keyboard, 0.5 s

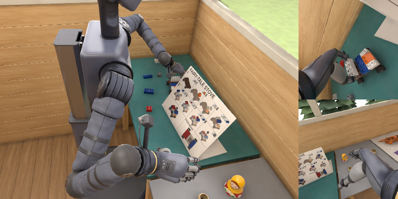R 117 580 393, 24 71 66, 94 0 -34, 96, tips 15 -12 123, 21 106 124, 4 106 125, -13 107 122, -28 104 102. L 219 862 1183, -4 93 37, -99 1 -12, 57, tips 15 -9 125, 24 -81 126, 6 -82 125, -10 -43 56, -22 -42 51. Base. Camera 1723, 3 67 74, 100 -5 0

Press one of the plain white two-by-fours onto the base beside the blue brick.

L> a2 f18 k1 l1 x15
